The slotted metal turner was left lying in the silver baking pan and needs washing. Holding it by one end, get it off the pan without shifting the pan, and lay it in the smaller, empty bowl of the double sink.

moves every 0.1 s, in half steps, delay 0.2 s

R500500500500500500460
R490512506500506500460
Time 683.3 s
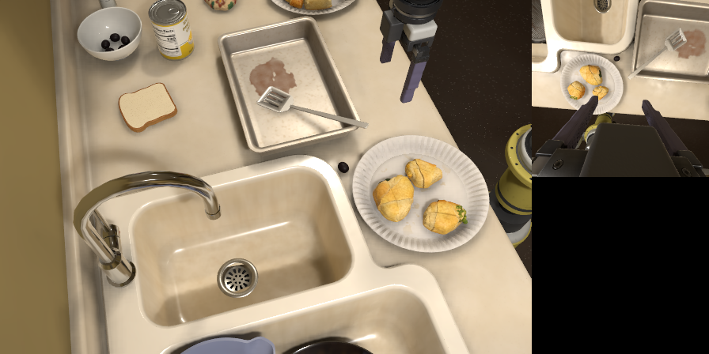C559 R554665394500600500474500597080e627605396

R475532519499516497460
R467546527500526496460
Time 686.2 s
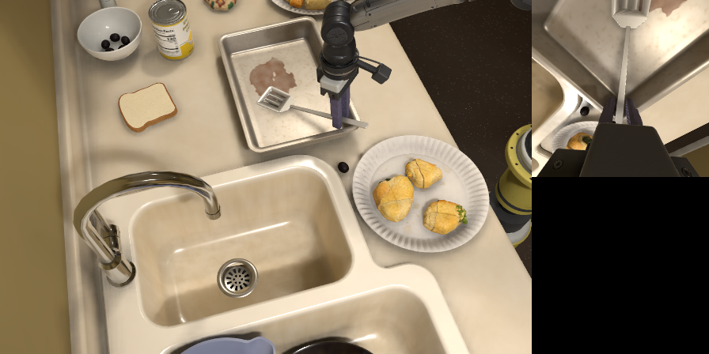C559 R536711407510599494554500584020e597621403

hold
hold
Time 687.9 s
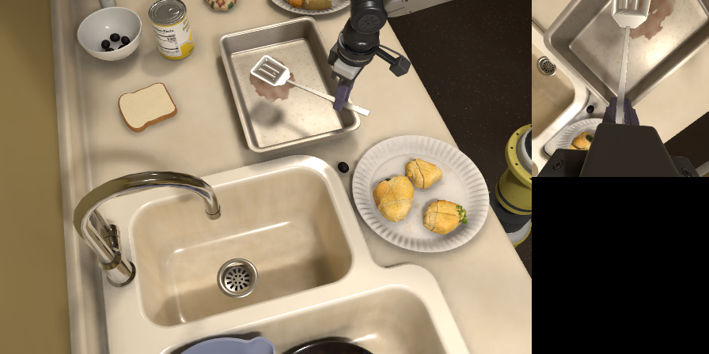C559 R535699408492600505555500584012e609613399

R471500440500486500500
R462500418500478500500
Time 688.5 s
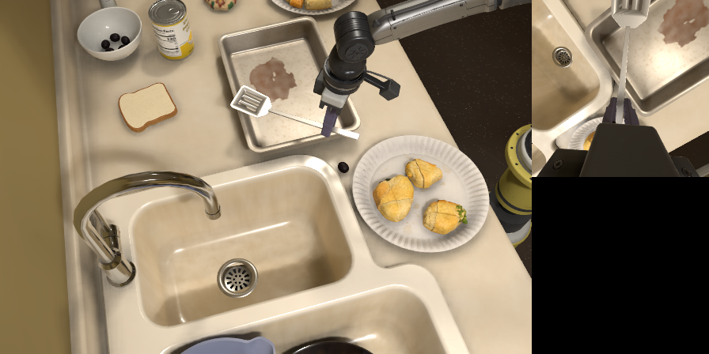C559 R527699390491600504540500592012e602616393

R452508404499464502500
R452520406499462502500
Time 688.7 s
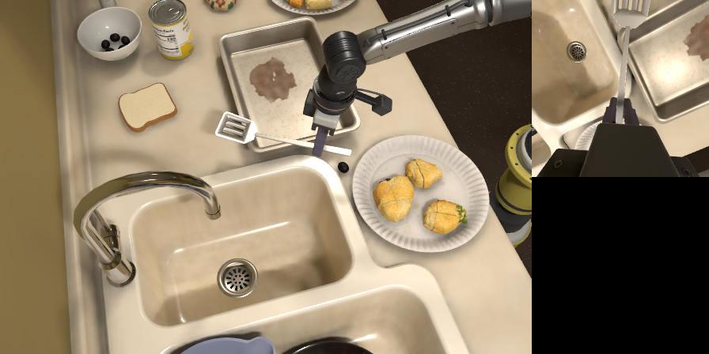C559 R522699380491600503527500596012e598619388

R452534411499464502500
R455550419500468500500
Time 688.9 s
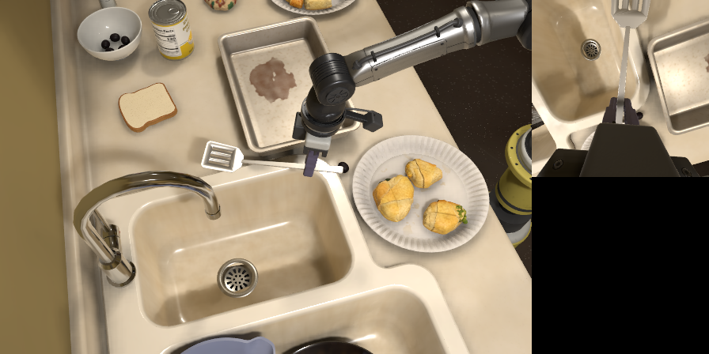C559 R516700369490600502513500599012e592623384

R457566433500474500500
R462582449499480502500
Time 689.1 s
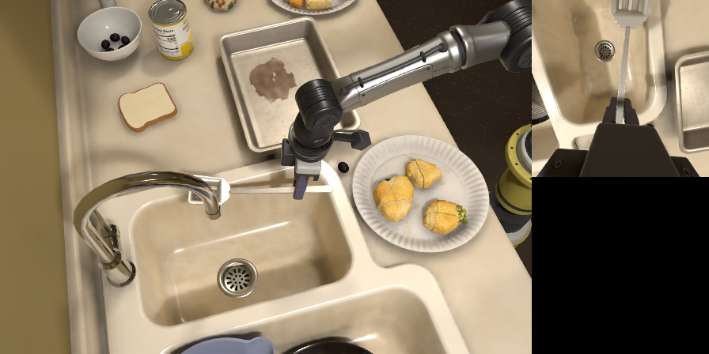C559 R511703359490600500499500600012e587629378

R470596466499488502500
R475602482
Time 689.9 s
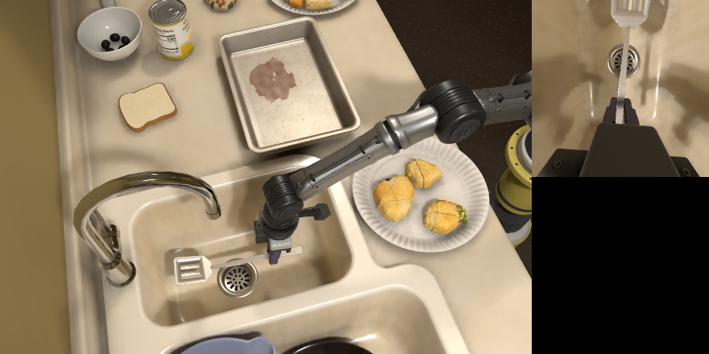C559 R499745345490600499483500599012e570657369

R498558499
R498540499
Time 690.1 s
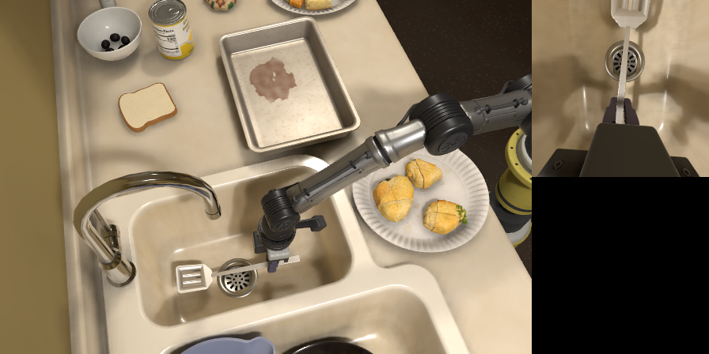C559 R498757345490600499483500599012e567666368

R498522499
hold
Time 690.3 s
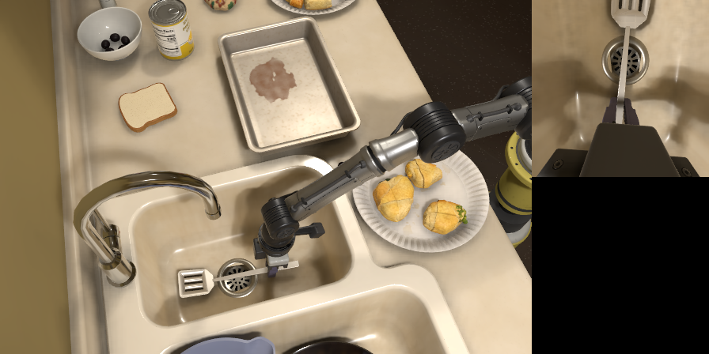C559 R498762345490600499483500599012e566668367

hold
hold
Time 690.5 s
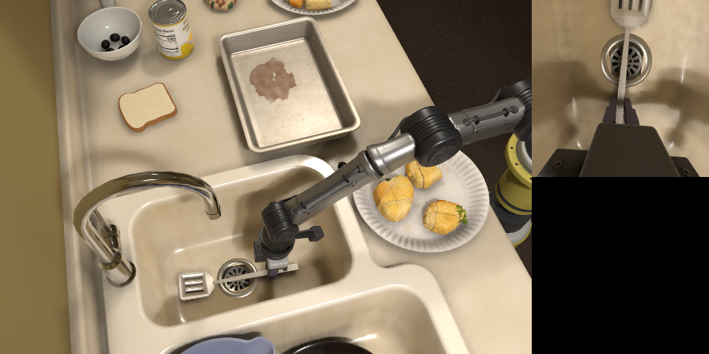C559 R498765345490599499483500599012e566669367

R502502501498500499518
hold
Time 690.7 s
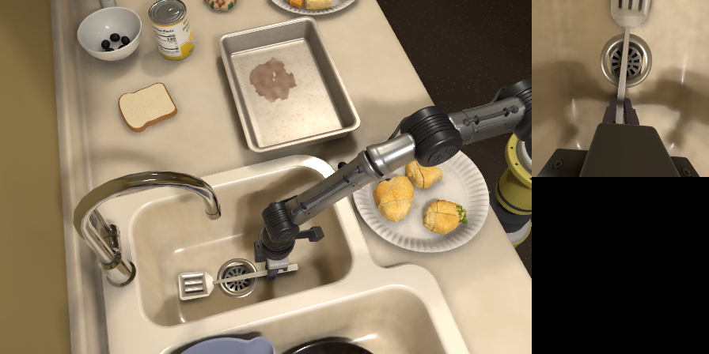C559 R498765345490599499483500599012e566669367

hold
hold
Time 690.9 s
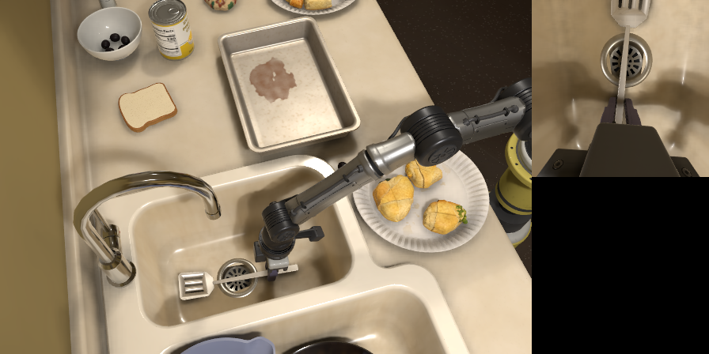C559 R498765345490599498483500599030e566669368

R500494500500500500540
R500466500500500500540
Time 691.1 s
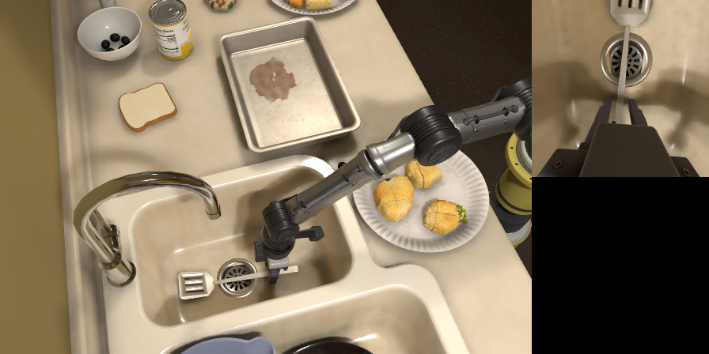C559 R498765345490599498483500599030e566669368

R500434500500500500536
R502408501
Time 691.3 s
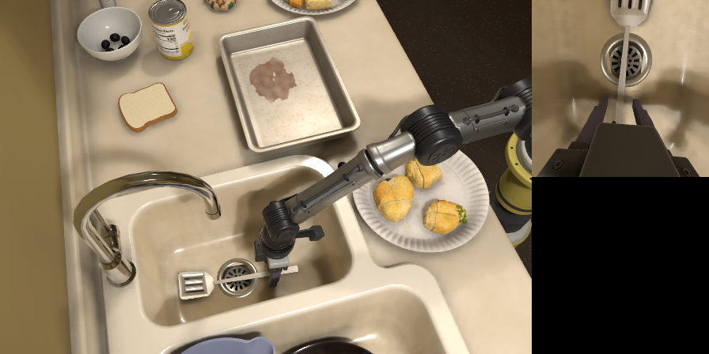C559 R498764345490599498483500599051e566669368

R506398501
R508394502
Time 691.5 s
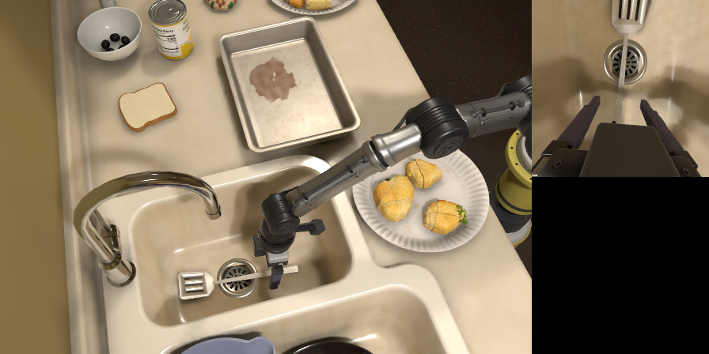C559 R498752345490599498483500599080e568661368

R514396504
R520396505
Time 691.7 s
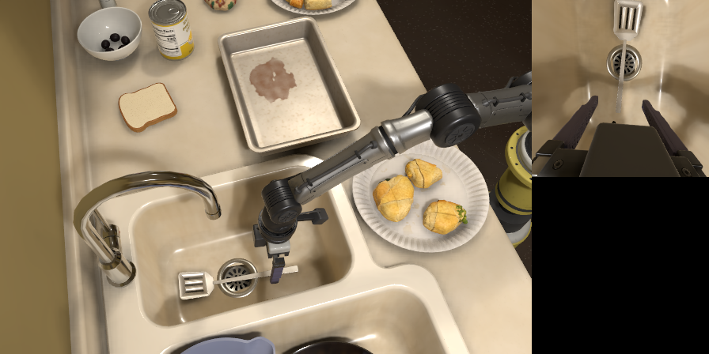C559 R499743345490599498483501599080e569658369

R523396507
R530400507
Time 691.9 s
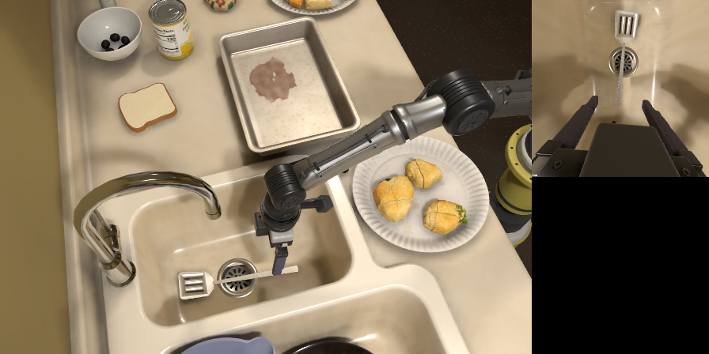C559 R501732346490599498483500599080e572651370

R531406508
R528422507
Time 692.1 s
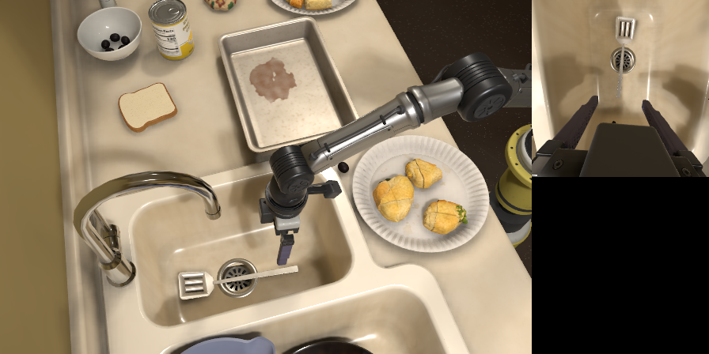C559 R504718347490599498483500599080e578641372

R522442506
R512468503
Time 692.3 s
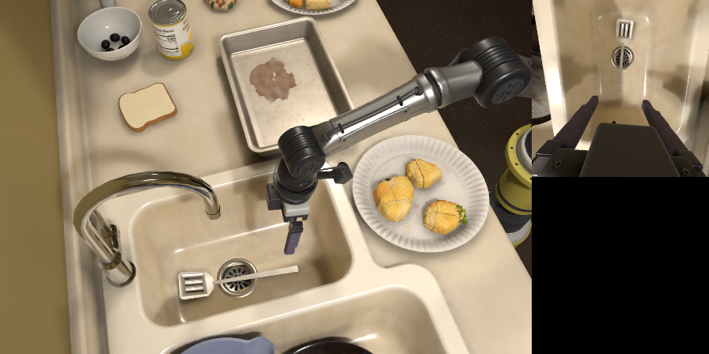C559 R507710347490599498483501599080e580638372

hold
R500500500
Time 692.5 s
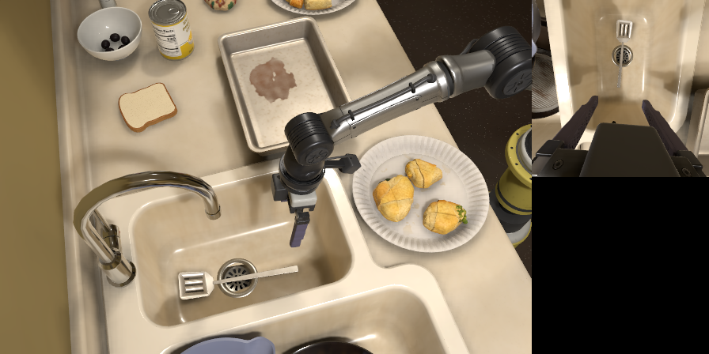C559 R509705348490599498483500599080e583634373

hold
hold
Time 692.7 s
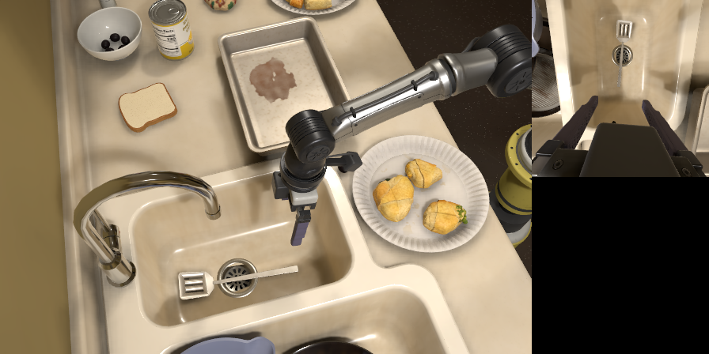C559 R509704348490599498483500599080e584633373

hold
hold
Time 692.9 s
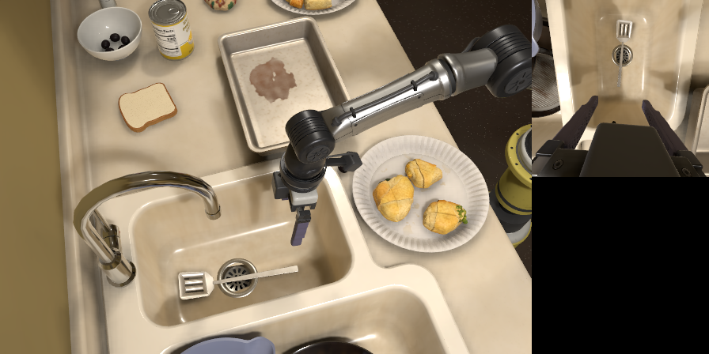C559 R509704348490599498483500599080e584633373

hold
hold
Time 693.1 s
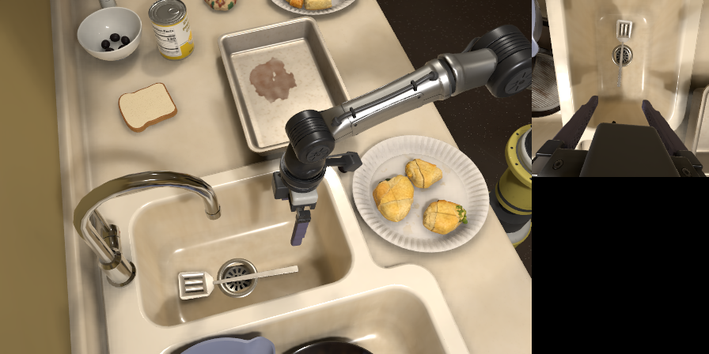C559 R509704348490599498483500599080e584633373

hold
hold
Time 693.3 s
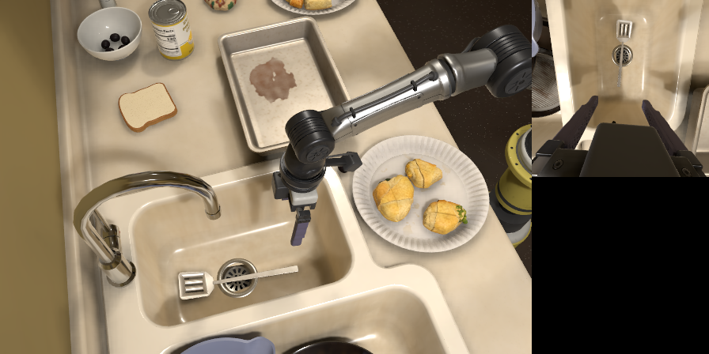C559 R509704348490599498483500599080e584633373

done
